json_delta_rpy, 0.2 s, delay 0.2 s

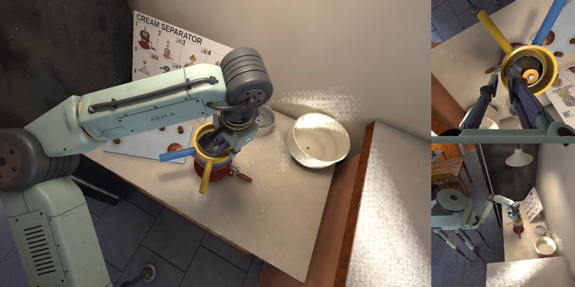R 675 53 228, 0 -1 -100, 29 96 -1, 20. Base. Camera 473 -26 690, 38 23 -90, 58 -81 4

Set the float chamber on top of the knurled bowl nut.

{"arm": {"position": {"x": 40.9, "y": -7.1, "z": -4.8}, "rotation": {"roll": 0.2, "pitch": 0.0, "yaw": 10.8}}}
